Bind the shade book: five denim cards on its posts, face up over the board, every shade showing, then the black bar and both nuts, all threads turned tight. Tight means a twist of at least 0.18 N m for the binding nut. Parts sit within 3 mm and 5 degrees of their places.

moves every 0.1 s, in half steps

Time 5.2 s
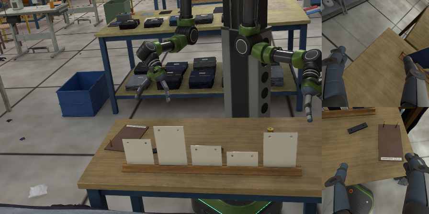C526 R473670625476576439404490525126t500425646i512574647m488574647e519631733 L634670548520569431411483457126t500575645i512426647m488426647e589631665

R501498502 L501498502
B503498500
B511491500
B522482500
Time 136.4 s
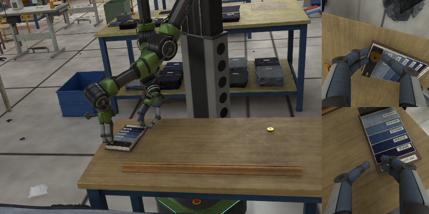C526 R463696612464576446417500555025t500479645i512520647m488520646e467632735 L427691579500600496494504600029t500524645i512477647m488478646e491609615

L500498504501348502500
L499498503502348504500
L499498503502348504500
Rm500504503 L499498503500348504500
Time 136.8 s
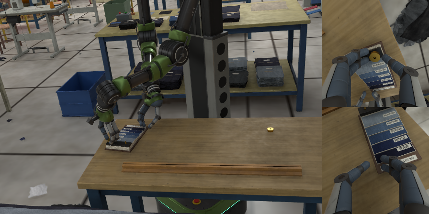C526 R463696612464576446417500555025t500479645i512520647m488520646e467632735 L427691579503600497423504564029t500524645i512477647m488478646e502619623

L501498502499350503500
L499498503499352503500
Rm500504502 L498498501500356504500
L496498500498390505500
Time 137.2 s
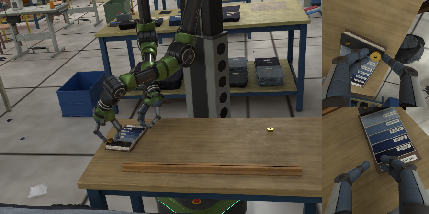C526 R463696612464576446417500555024t500479645i512520647m488520647e467632735 L427691579504600500401504490029t500524645i512477647m488478646e510624631

L496498500498432505500
hold
hold
hold
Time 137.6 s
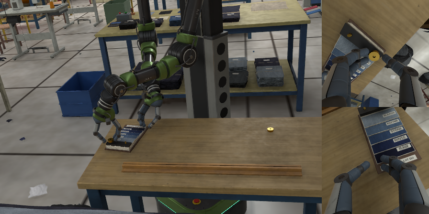C526 R463696612464576446417500555024t500479645i512520647m488520647e467632735 L426691579502600500405502470029t500524645i512477647m488478646e512626634

hold
Lt500498500i500502500m500502500
Lt500496500i500505500m500504500
Rm500505501
Lt500496500i500505500m500504500
Lt500496500i500505500m500504500
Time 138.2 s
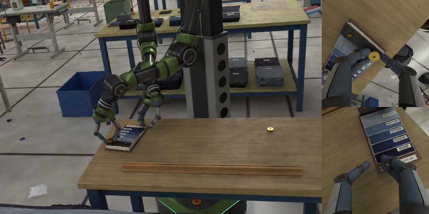C526 R463696612464576446417499555024t500479645i512520647m488520646e467632735 L426691579502600500405502470022t500520645i512481647m488481646e512626634

Lt500496500i500500499m500504500
Lt500499500i500502499m500501500
Rm500504502 Lt500496498i500505498m500503498
Lt500494497i500507498m500505498
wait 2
L500498500500504500500
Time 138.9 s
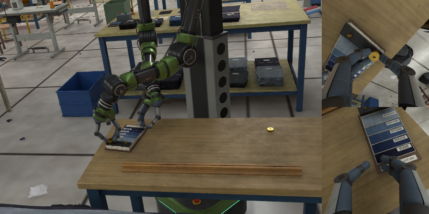C526 R463696612464576446417500555025t500479645i512520647m488520646e467632735 L426691579502600500405502470017t500517644i512482646m488483646e512626634

L501498502500510500500
L501498502499542498500
L502498504499582498500
Rm500504502 L502498504502618499500
